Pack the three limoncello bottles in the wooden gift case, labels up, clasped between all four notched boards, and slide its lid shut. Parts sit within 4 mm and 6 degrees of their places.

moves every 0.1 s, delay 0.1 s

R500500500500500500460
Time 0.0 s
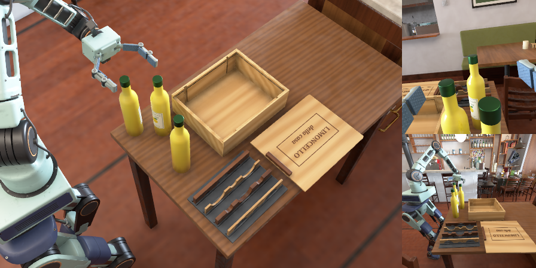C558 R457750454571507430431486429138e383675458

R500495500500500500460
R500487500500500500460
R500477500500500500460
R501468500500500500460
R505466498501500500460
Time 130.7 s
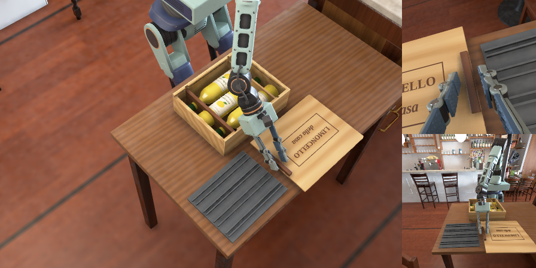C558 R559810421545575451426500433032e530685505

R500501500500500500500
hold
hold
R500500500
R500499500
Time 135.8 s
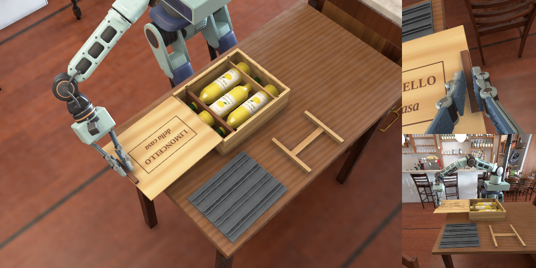C558 R445793407548575455429503430013e467706497

R500502501500501500500
hold
R501499502500501500500
R501500503500502500500
R501500504
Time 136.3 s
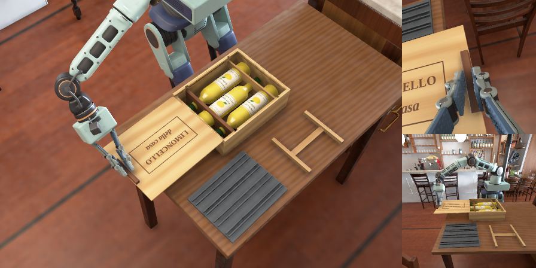C558 R445794407547575454428502431013e469704497

R502500504501501500500
R503500505501501499500
R504500506
hold
R502499501
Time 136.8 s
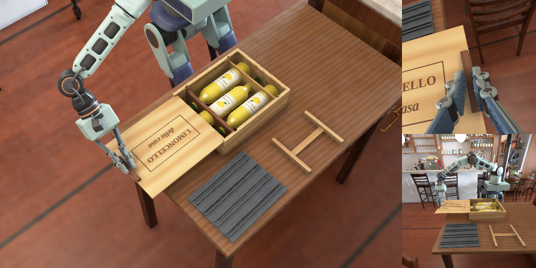C558 R447794410546575453427502432013e470701498

hold
hold
R504499505
R510499510
R517499515
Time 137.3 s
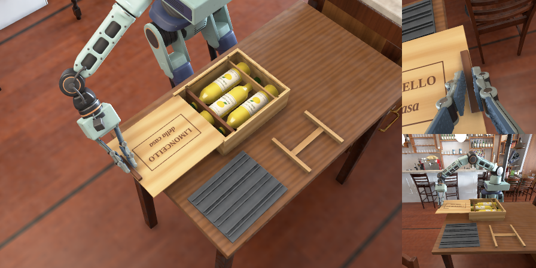C558 R448794410546575453427502432013e471700498

R523499520
R528499525e515471512
R530499528
R531499529
R531500528
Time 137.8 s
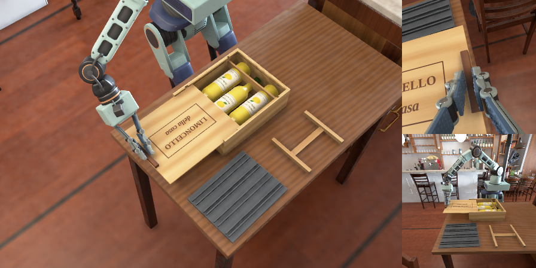C558 R460794422545575452426502433013e479686503

R531500528
R531499528
R531499528
R531500528
R531500528
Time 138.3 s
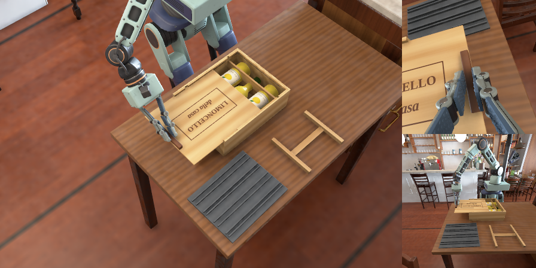C558 R478794437545575452426502432013e486674510

R531499528
R529499526
R525499523
R518500517
R512500512
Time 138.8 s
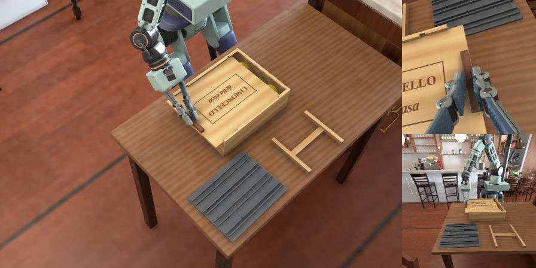C558 R494794452546575452426502432013e492666518

R508500508
R505500506501500500500
R503500504
hold
hold
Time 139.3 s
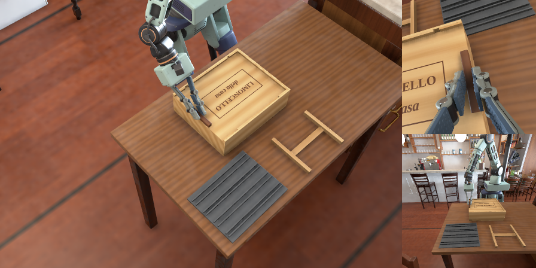C558 R498794456546576453427502432013e494664520

R500500500500500500519
hold
hold
hold
R500499500
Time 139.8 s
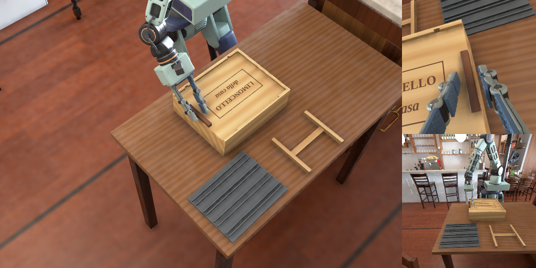C558 R498794456546576453427502432032e494664520

R499492501
R498482502
R495469505
R492460509
R486454515
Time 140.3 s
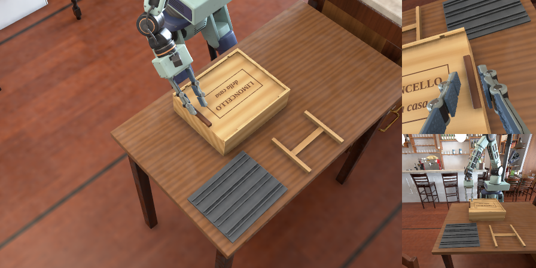C558 R496784458545576453426502432032e495659527

R482454519
R479455521
R479455522
R480458520
R482463517
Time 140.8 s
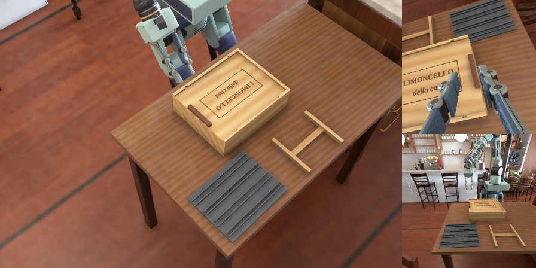C558 R486759469545576453426502432032e496648551

R487473513
R492483508
R496492503
hold
hold
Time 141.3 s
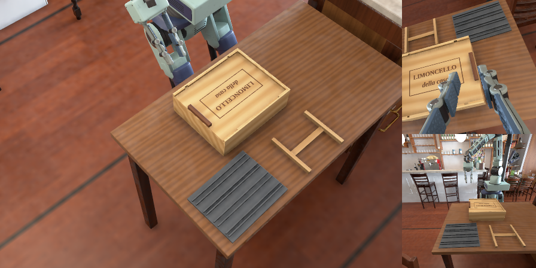C558 R481748474545576453426502432032e497646562

hold
hold
hold
hold
hold
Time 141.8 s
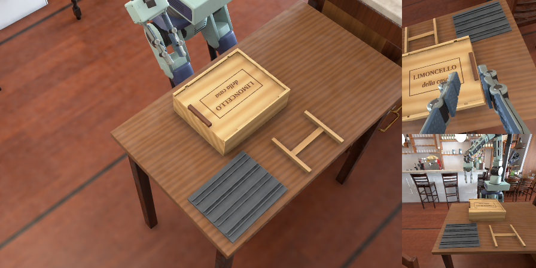C558 R481748474545576453427502432032e496646562

hold
hold
hold
hold
hold
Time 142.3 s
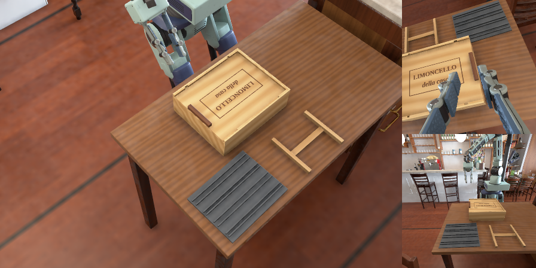C558 R481748474545576453427502432032e496646562

done
